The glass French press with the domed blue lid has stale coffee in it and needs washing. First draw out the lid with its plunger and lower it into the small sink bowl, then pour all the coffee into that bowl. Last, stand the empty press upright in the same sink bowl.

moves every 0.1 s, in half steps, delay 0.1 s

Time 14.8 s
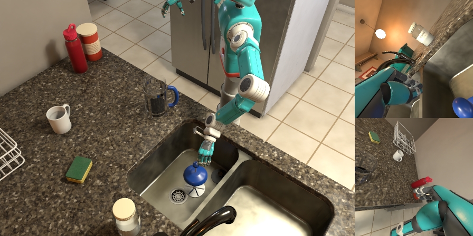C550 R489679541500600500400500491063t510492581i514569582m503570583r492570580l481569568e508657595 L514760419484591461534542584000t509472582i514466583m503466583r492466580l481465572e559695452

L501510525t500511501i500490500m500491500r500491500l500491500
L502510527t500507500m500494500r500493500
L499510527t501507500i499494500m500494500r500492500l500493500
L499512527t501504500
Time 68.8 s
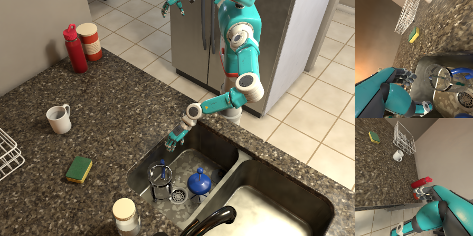C550 R489679541500600500400500491063t510492581i514569582m503570583r492570580l481569568e508657595 L490750432499598481589510544045t510497582i514442583m502442583r492442581l482443572e555694452

hold
hold
hold
hold
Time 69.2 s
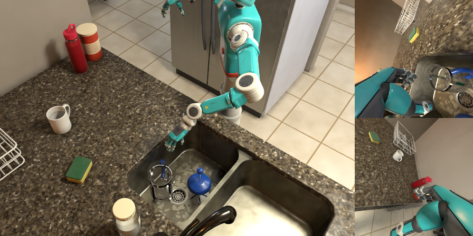C550 R489679541500600500400500491063t510492581i514569582m503570583r492570580l481569568e508657595 L490750432499598481589510544045t510497582i514442583m502442583r492442581l482443572e555694452

hold
hold
hold
hold
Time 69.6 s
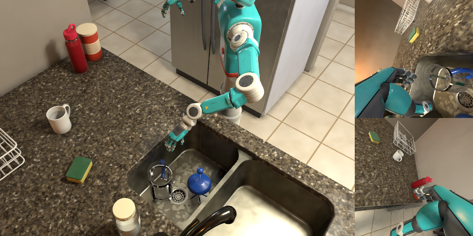C550 R489679541500600500400500491063t510492581i514569582m503570583r492570580l481569568e508657595 L490750432499598481589510544045t510497582i514442583m502442583r492442581l482443572e555694452

hold
hold
hold
hold
